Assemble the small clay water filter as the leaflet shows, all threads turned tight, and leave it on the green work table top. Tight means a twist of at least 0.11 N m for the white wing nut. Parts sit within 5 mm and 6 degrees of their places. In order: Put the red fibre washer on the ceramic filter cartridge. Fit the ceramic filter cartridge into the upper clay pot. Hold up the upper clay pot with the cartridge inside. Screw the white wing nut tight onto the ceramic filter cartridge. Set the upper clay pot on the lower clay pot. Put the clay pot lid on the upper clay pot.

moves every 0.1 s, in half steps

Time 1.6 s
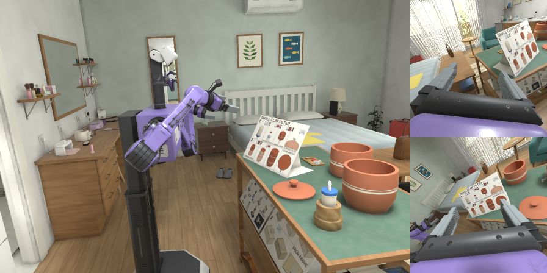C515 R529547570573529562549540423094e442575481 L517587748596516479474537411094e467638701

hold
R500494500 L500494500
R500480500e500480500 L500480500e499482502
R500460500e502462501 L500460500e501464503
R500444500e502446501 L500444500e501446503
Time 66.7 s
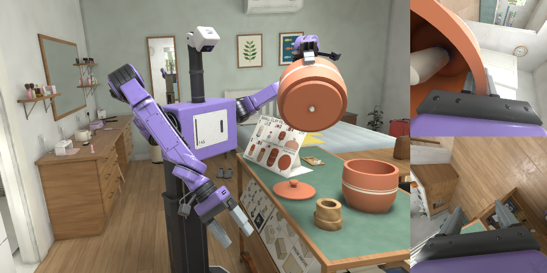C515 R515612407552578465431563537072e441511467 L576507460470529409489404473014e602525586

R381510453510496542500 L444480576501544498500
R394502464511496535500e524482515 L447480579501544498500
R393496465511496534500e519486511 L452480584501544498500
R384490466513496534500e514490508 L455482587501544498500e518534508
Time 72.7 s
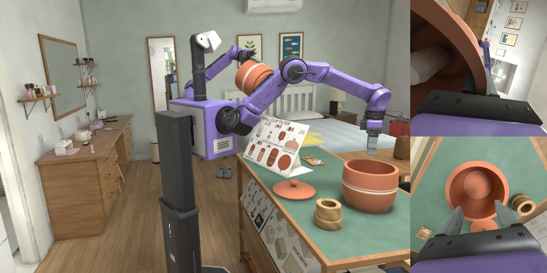C515 R663594521499600500456500410072e582510517 L575505646557534425520406472014e480535699

B500500586
B500500583
B500500580
B500500576
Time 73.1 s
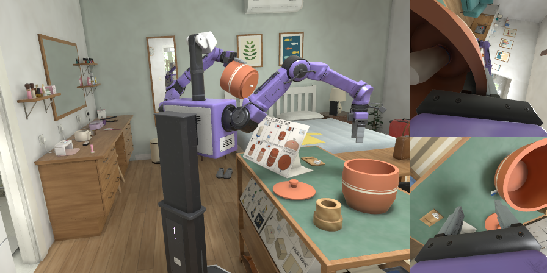C515 R670594563499600500477500403072e592510541 L556505665572534440526406478014e451535695

B500500572
B500500568
R498498495 B500500564
B500500560
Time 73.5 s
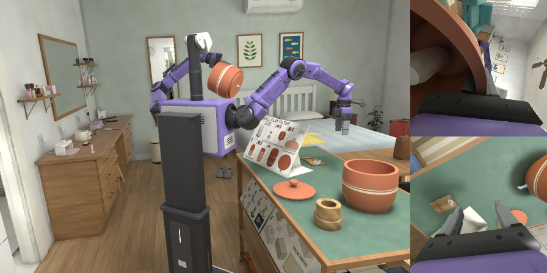C515 R669594597500600500495500400072e597510562 L538505677582534455529406483014e428535687

B500500555
R499498493 B500500550
L498492495501500498500 B500500545
B500500540
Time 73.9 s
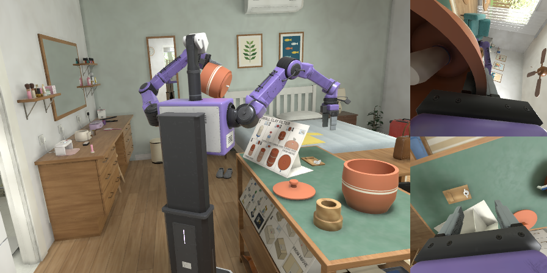C515 R664594622500600500509500400072e597510578 L523505683588534466531406487014e413535678

L501492494 B500500535
B500500529
B500500523
R501500494 B500500517
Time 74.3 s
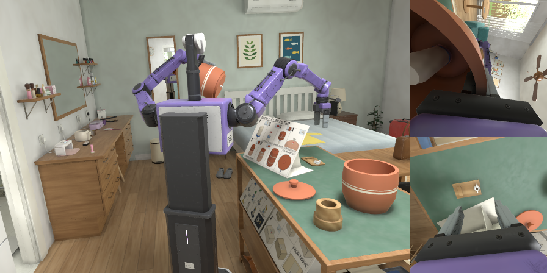C515 R659594636500600500517500401072e596510588 L515505686590534473532406489014e404535671

R501500492 L501490494 B500500512
hold
hold
hold
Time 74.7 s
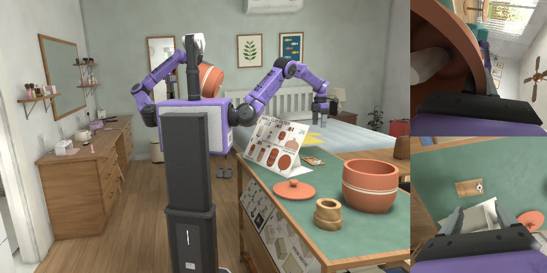C515 R659594638500600500518500402072e596510590 L513505686591534474532406490014e402535670

hold
R497498497500502500500
hold
hold
